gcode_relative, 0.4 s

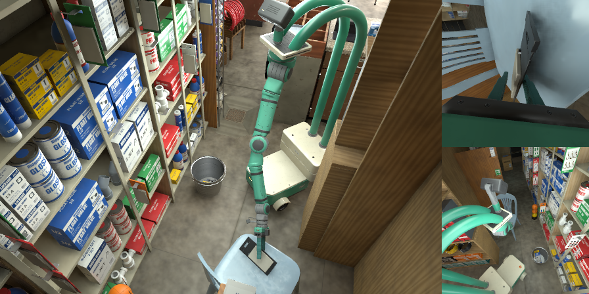R 502 623 481, 45 72 -52, -61 -18 -77, 41. Camera 1050 1190 2296, -30 -59 -75, -89 46 0

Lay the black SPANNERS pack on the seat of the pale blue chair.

G91 G1 X-11.5 Y-20.0 Z0.8 A-1.5 B1.4 C0.0 S41.3
